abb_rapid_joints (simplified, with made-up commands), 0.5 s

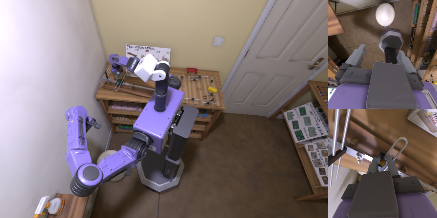R joints 107 -5 -34 58 59 -70 26, 625 -371 106, 0 0 -100, -59 -81 0, 29. L joints 170 53 27 126 -24 -94 73, 380 251 323, 0 0 -100, 0 -100 0, 94. Torso joints 785. Base. Camera -140 479 1233, 18 -53 -83, -91 -41 6
T_ROB_R: MoveAbsJ [107.2,-4.5,-33.6,57.7,58.7,-70.2,26.1], v10, fine, tool0;
T_ROB_R: g_MoveTo 29.0;
T_ROB_L: MoveAbsJ [169.7,53.0,27.0,126.5,-24.1,-94.4,73.4], v10, fine, tool0;
T_ROB_L: g_MoveTo 94.0;
Set_torso [785.3];
Set_base [0.0,0.0,0.0];

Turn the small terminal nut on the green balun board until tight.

T_ROB_R: MoveAbsJ [106.5,-4.3,-33.3,57.1,58.4,-69.8,24.6], v10, fine, tool0;
T_ROB_R: g_MoveTo 0.0;
T_ROB_L: MoveAbsJ [169.7,53.0,27.0,126.5,-24.2,-94.4,73.4], v10, fine, tool0;
